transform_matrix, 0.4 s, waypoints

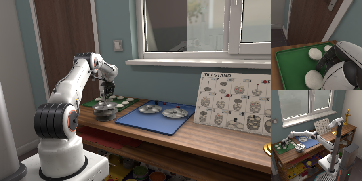R 762 450 847, -15 16 -98, 74 68 0, 43, tips 21 22 176, 22 110 178, 9 62 105, -14 57 94, -31 55 85. Base. Camera -337 -601 1312, 80 54 -25, 54 -84 -6
matrix: -0.660 0.737 -0.147 0.762 0.720 0.676 0.158 0.450 0.216 -0.002 -0.976 0.847; gripper: 0.043; thumb: 0.021 0.022 0.176; index: 0.022 0.110 0.178; middle: 0.009 0.062 0.105; ring: -0.014 0.057 0.094; little: -0.031 0.055 0.085
base: 0.000 0.000 0.000

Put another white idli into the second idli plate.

matrix: -0.659 0.737 -0.146 0.762 0.720 0.675 0.158 0.450 0.215 -0.001 -0.977 0.847; gripper: 0.033; thumb: 0.021 0.029 0.176; index: 0.022 0.105 0.178; middle: 0.008 0.062 0.105; little: -0.030 0.056 0.085
